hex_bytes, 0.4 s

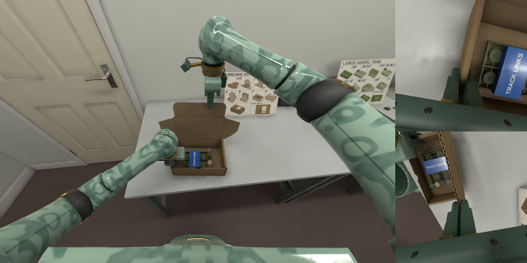R 46 305 405, 1 100 1, 1 -1 100, 2. L -109 544 302, -1 97 25, 100 1 -2, 9. Base. Head 0 49. Camera 1399, 0 75 66, 100 0 0

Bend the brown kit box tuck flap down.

7F470283E3A78077FFF7F800800800800800800F11800800800800800
